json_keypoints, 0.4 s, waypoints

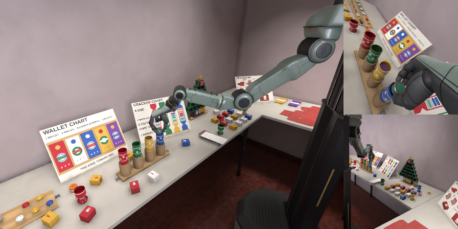R 821 250 190, 0 0 -100, 99 15 0, 31, tips 19 30 148, 32 80 150, 8 81 149, -13 51 67. Base. Camera 403 1112 727, 33 -85 -42, -93 -35 -2
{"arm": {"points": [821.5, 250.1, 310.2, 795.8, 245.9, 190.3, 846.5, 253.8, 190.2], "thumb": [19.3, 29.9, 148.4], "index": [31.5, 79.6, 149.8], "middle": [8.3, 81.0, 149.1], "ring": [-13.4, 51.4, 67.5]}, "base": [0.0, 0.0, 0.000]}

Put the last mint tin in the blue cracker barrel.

{"arm": {"points": [821.0, 250.6, 304.6, 802.9, 247.4, 184.7, 838.6, 253.3, 184.6], "thumb": [19.9, 35.9, 147.4], "index": [30.6, 75.8, 149.1], "middle": [8.1, 77.9, 148.6], "ring": [-13.4, 51.4, 67.4]}, "base": [0.7, 0.0, 0.000]}
